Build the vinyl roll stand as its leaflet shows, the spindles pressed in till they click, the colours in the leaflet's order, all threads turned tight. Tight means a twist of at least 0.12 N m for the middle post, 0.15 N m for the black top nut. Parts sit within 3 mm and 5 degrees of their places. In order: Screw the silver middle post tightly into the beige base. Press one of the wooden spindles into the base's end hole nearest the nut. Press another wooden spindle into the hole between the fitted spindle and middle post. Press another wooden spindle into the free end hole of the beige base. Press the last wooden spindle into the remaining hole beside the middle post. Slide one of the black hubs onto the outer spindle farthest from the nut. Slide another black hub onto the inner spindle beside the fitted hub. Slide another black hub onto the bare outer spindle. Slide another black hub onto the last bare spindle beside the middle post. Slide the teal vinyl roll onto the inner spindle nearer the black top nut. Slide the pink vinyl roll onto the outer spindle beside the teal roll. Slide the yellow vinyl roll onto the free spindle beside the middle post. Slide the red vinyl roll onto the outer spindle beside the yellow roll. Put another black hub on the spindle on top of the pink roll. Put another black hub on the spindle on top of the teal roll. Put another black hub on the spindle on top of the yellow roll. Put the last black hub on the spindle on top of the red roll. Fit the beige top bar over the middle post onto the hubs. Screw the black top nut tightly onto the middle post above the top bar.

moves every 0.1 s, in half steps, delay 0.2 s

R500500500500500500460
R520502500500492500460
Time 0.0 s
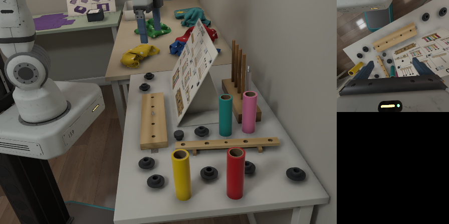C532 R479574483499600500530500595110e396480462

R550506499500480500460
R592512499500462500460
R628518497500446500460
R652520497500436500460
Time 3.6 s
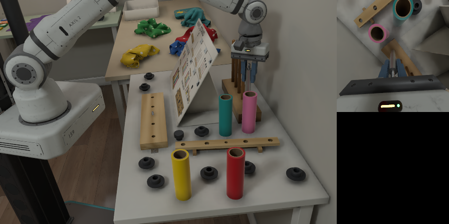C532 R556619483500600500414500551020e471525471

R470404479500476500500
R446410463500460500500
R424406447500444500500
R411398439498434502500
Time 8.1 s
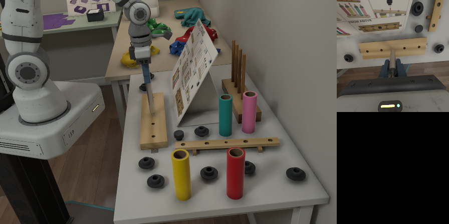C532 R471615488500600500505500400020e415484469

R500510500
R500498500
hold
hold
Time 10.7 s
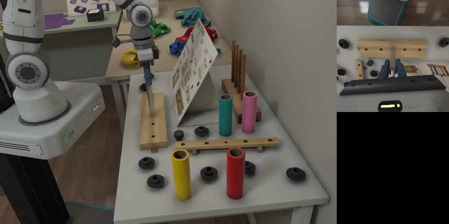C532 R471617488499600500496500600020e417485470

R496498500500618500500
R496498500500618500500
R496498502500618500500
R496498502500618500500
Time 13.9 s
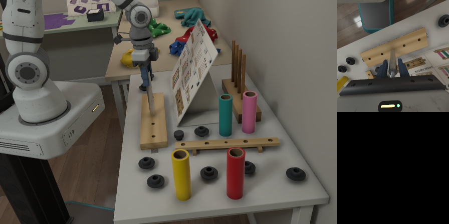C532 R471617488500600500513500599029e417485470

R500500500500374500500
R500500500500374498500
R500500500500372498500
R498498500500372500500
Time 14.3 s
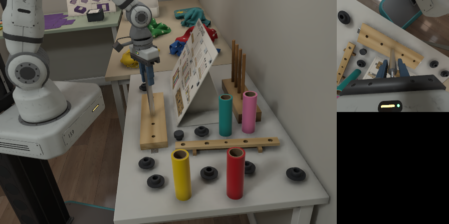C532 R471617488499600500432499574029e417485470

R498500500498374500500
R500500500498374500500
R500500500500374500500
R500500500500374500500
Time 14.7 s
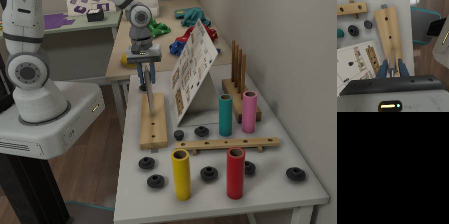C532 R471617488500600500400500495029e417485470

R500500500500374500500
R498500500500374500500
R500498498500374500500
R500500498500382500488
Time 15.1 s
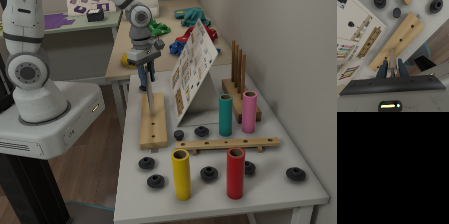C532 R471617488499600500440500420029e417485470

R500500500500422500500
R500500500500466500500
hold
hold
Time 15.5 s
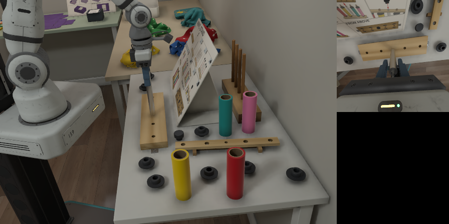C532 R471617488500600500503500400024e417485470

hold
R500500500500508500496
R500500502500550500500
R500500502500594500500
R500500502500620500500
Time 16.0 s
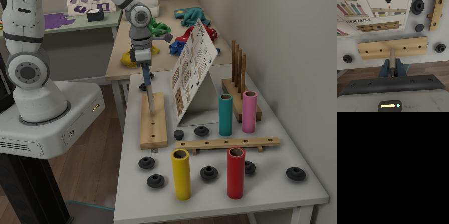C532 R471617488500600500503500400020e417485470

R500500502500626500500
R500500500500628500500
R500500500500628500500
R500500500500626500500
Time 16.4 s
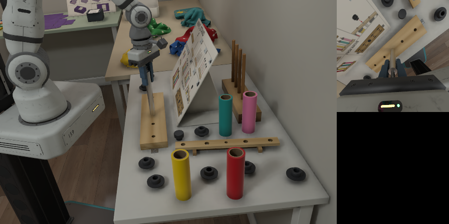C532 R471617488499600500435500424020e417485470

R500500500500626500500
R500500500500626500500
R498500500500628500500
R498500498500628500500
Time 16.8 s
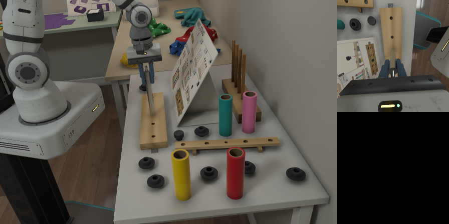C532 R471617488500600500400500502020e417485470

R498500498500626500500
R498500498500626500500
R498500500500626500500
R496500500500628500500
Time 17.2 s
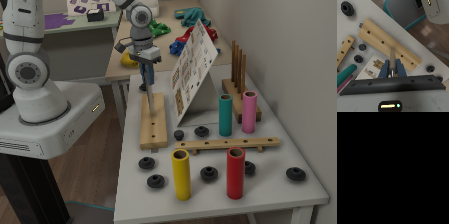C532 R471617488500600500438500578020e417485470

R496500500500628500500
R496500500500628500500
R496500500500626500500
R496500500500626500500
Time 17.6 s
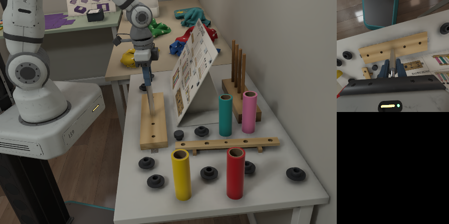C532 R471617488500600500521500598020e417485470

R496500500500626500500
R496500502500628500500
R496500502500628500500
R496500502500626500500
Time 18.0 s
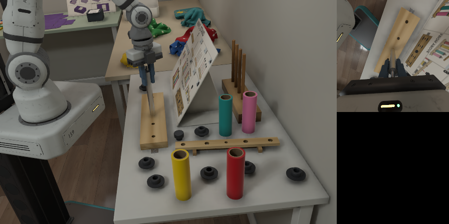C532 R471617488500600500589500546020e417485470

R498500502500626500500
R498500502500626500500
R498500502500620500500
R498500502500578500500
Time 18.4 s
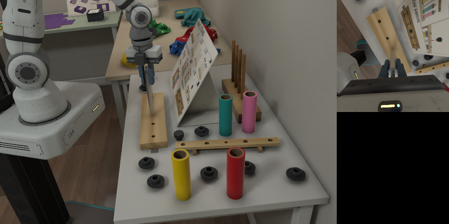C532 R471617488500600500592500461020e417485470

R498500502500532500500
hold
hold
R500500500500500500500
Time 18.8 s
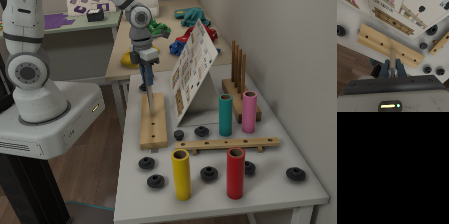C532 R471617488500600500557500418020e417485470

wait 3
R500500500500500500510
R500500500500500500508
hold
hold
R500500500500496500500
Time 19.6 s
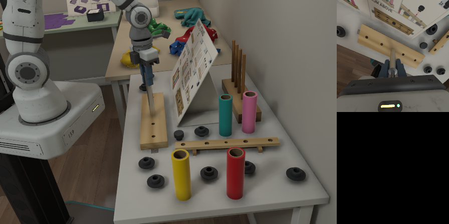C532 R471617488500600500556500417020e417485470

R500498500500462500500
R500498502500420500500
R500498502500390500500
R500500500500384500500
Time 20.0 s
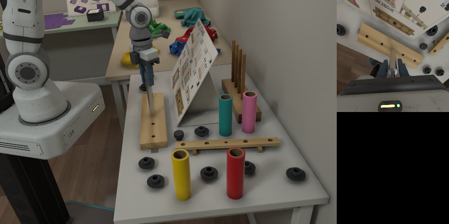C532 R471617488499600500563500423028e417485470

R500500500500382500500
R500500500500382500500
R500500500500382500500
R500500500500382500500
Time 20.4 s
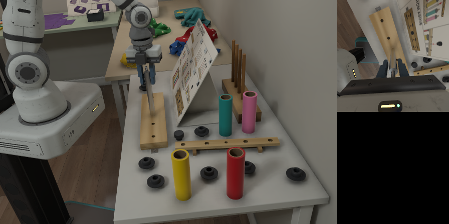C532 R471617488500600500599500489028e417485470

R500500500500382500500
R500500500500382500500
R500500500500384500500
R500500500500384500500
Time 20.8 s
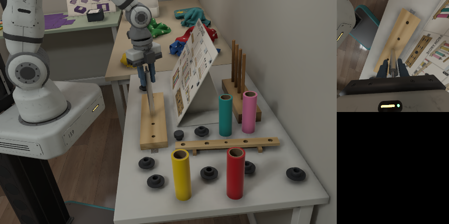C532 R471617488500600500575500566028e417485470

R500500500500382500500
R500500500500382500500
R500498500500382500500
R500498500500382500500
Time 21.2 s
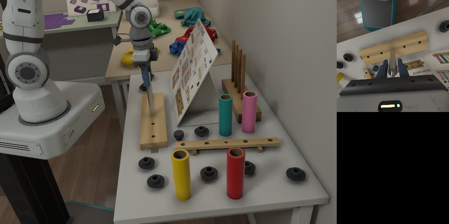C532 R471617488500600500504500600028e417485470

R500500502500382500500
R500500502498382500500
R500500500498382500500
R498500500500382500500
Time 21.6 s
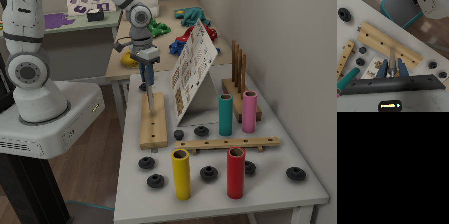C532 R471617488499600501430499571028e417485470

R498500500502384500500
R500500500500384500500
R500500500500382498500
R500500500500382500500
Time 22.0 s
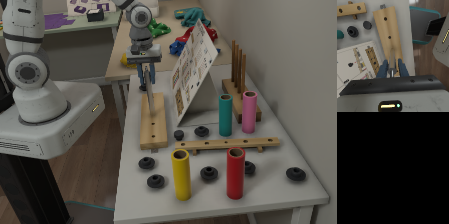C532 R471617488499600500400499498028e417485470

R498498498500382500500
R500498498500382500500
R500500500500382500500
R500500500500386500489
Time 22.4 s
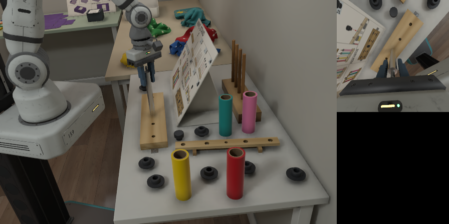C532 R471617488499600500433500425028e417485470

R500500500500420500500
R500500498500462500500
R500500500
R500500502500502500500
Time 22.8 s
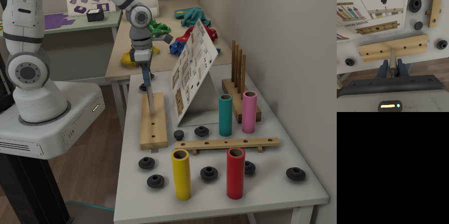C532 R471617488499600500501500400022e417485470

R500500502500540500500
R500500502500588500496
R500500502500618500500
R500500500500626500500
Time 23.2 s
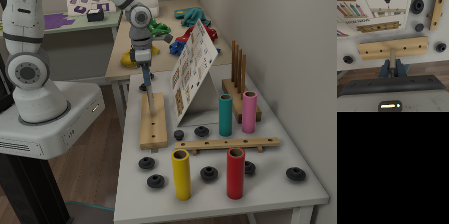C532 R471617488499600500496500400020e417485470

R500500500500626500500
R500500500500628500500
R500500500500628500500
R500500500500628500500
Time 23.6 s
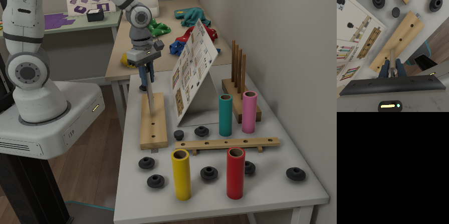C532 R471617488499600500423500436020e417485470

R500500500500626500500
R500500498500626500500
R498500498500626500500
R498500498500628500500
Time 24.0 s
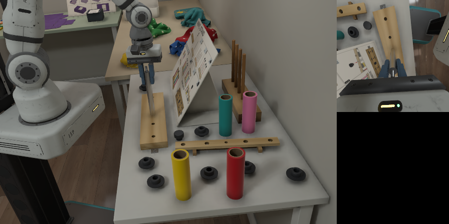C532 R471617488500600500402500519020e417485470

R498500498500628500500
R498500498500626500500
R496500500500626500500
R496500500500626500500
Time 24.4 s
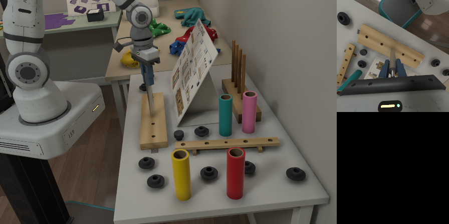C532 R471617488500600500453500588020e417485470

R496500500500628500500
R496500500500626500500
R496500500500600500500
R496500502500568500500
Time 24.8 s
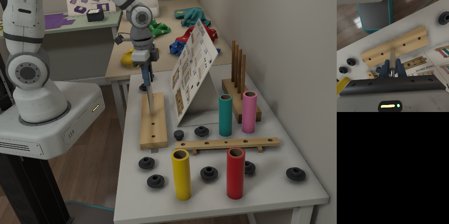C532 R471617488500600500537500593020e417485470

R496500502500548500500
R496500502500542500500
R496500502500542500500
R496500502500544500500
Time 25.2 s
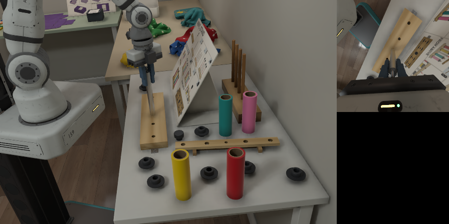C532 R471617488500600500581500559020e417485470

R496500502500568500500
R496500502500598500500
R496500502500620500500
R498500502500626500500
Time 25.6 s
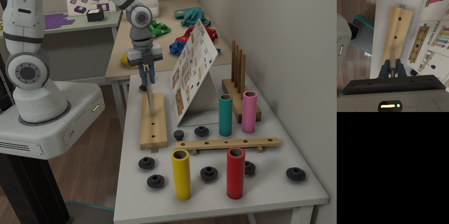C532 R471617488500600500596500527020e417485470

R498500502500626500500
R498500502500624500500
R498500502500588500500
R498500502500540500500
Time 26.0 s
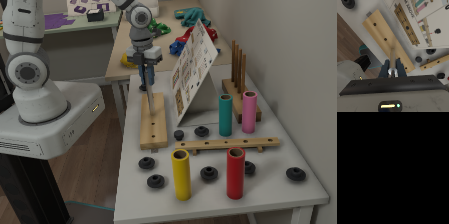C532 R471618488499600500584500446020e417485470

hold
hold
R500500500500500500500
hold
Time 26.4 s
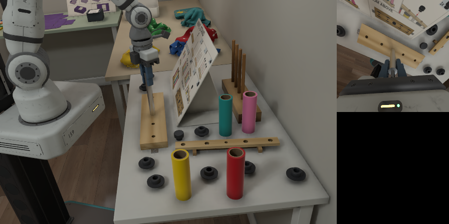C532 R471618488499600500557500418020e417485470

hold
hold
R500500500500500500510
R500500500500500500508
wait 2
R500500500500498500500
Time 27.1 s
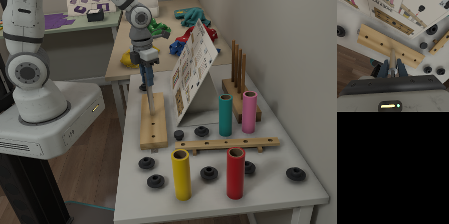C532 R471618488499600500556500417028e417485470

R500500500500470500500
R500500502500428500500
R500498502500396500500
R500498500500384500500
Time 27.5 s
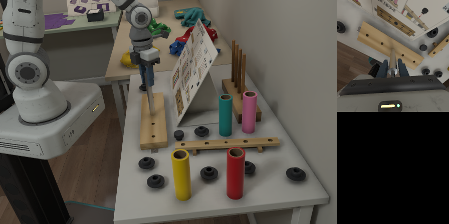C532 R471618488499600500567500426028e417485470

R500500500500382500500
R500500500500382500500
R500500500500382500500
R500500500500382500500
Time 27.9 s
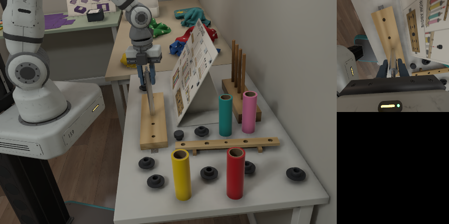C532 R471618488500600500600500496028e417485470

R500500500500382500500
R500500500500382500500
R500500500500384500500
R500500500500384500500
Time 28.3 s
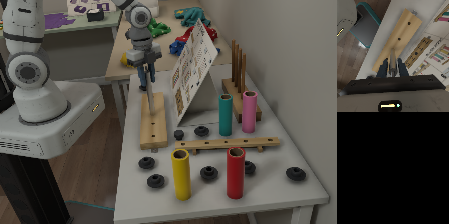C532 R471618488500600500571500570028e417485470

R500500500500382500500
R502498500500382500500
R500498500500382500500
R500500502500382500500
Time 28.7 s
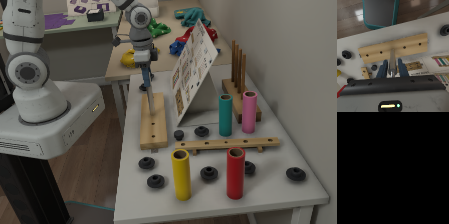C532 R471618488500600500498500600028e417485470

R498500502498382500500
R500500500498382500500
R500500500500382500500
R500500500500384500500
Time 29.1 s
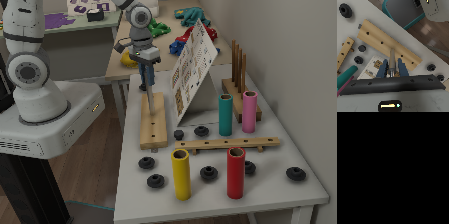C532 R471618488500600500425500567028e417485470

R498500500500384500500
R498500500500382500500
R500500500500382500500
R500500500500382500500
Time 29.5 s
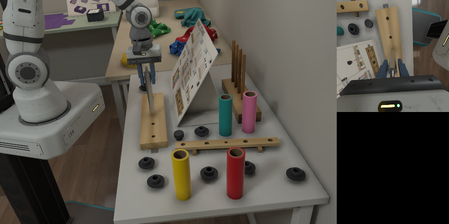C532 R471618488500600500400500491028e417485470

R500498500500382500500
R498498498500382500500
R500500498500382500500
R500500498500384500489
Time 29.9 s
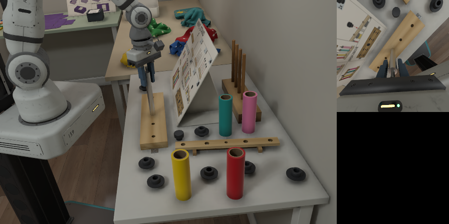C532 R471617488499600500438500421028e417485470

R500500500500412500500
R500500500500454500500
hold
hold
